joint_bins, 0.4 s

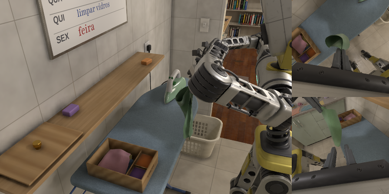R joints 106 91 -104 130 -45 46 -53, 352 -181 1141, 23 83 -51, 96 -27 0, 24. L joints 122 33 -93 128 97 -76 42, 350 41 1172, 37 -19 -91, -78 -59 -20, 2. Torso joints 484. Base. Camera 236 941 1653, 30 -81 -50, -94 -33 -2

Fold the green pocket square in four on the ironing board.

128 128 128 128 128 128 128 55 119 136 132 119 142 132 65 7 128 128 128 128
